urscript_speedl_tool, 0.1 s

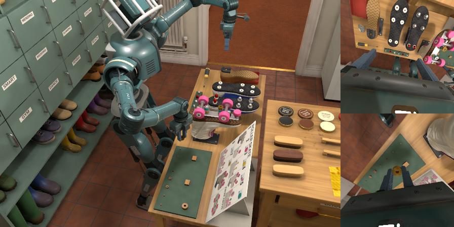R -16 1098 1064, 0 100 0, 75 0 66, 24. L 253 822 1474, 0 100 0, -27 0 -96, 110. Base. Camera 1257, -4 66 75, 100 7 0

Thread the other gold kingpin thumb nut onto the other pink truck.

speedl(in_tool([-0.006, 0.077, -0.122, 0.00, -0.01, -1.61]), a=5) # right
rq_move(254) # right
speedl(in_tool([0.000, 0.000, 0.000, 0.00, 0.00, 0.00]), a=5) # left
rq_move(0) # left
set_base([0.000, 0.000, 0.00])
